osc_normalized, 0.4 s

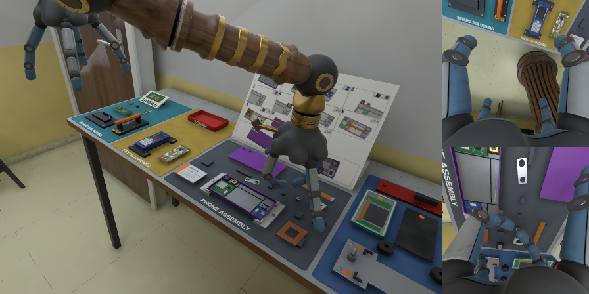R 522 -299 41, 1 1 -100, 51 -86 0, 13, tips 0 -16 163, 143 0 160, 0 16 163, -137 0 165. L 523 267 269, 0 0 -100, 61 -79 0, 195, tips 0 110 179, 110 0 179, 0 -110 179, -110 0 179. Camera -20 -267 469, 82 23 -53, 29 -96 3

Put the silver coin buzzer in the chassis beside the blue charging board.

[0.001, -0.159, 0.010, 0.006, 0.000, 0.168, 0.87, 0.000, 0.000, 0.000, 0.000, 0.000, 0.000, 0.000, 0.000, 0.000, 0.000, 0.000, 0.000, 0.000, 0.000, 0.000, 0.000, 0.000, 0.000, -1.00, 0.000, 0.000, 0.000, 0.000, 0.000, 0.000, 0.000, 0.000, 0.000, 0.000, 0.000, 0.000]
